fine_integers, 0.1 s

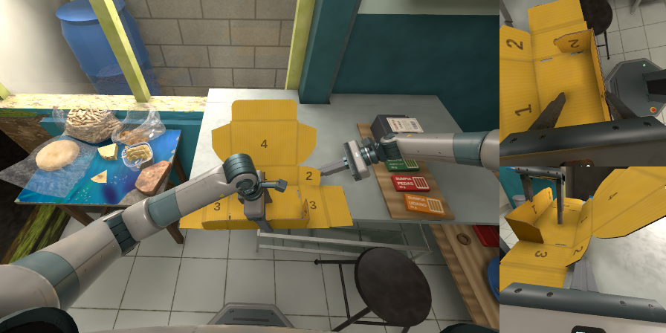R 608 -214 24, -4 82 -57, 100 4 0, 0. L 452 -46 15, 5 -31 -95, -100 0 -5, 88. Base. Head 2 53. Camera 125 2 704, 60 2 -80, 3 -100 0
60792,-21365,2422,-15998,-16722,-8357,0,45180,-4640,1530,20630,-20768,3811,8812,0,0,0,332,9267

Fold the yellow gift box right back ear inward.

57224,-20303,3425,-16577,-16292,-8661,0,45229,-4629,139,20462,-20624,3249,8672,6,1,2,350,9244
